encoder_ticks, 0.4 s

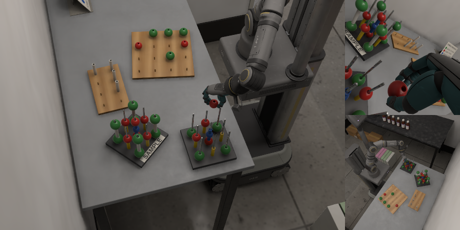R joints -82 16 -25 99 -31 76 111, 339 287 206, 0 0 -100, 74 -67 0, 25, tips 13 19 104, 18 57 105, 3 57 106. Torso joints 575. Base. Camera 718 1083 1484, -15 -52 -84, -96 27 1
1110,2232,1768,3178,1697,2911,3311,25,13,19,104,18,57,105,3,57,106,575,0,0,2048

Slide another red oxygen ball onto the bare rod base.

1083,2311,1808,3093,1727,2941,3340,11,14,31,102,18,51,104,4,53,104,575,0,0,2048
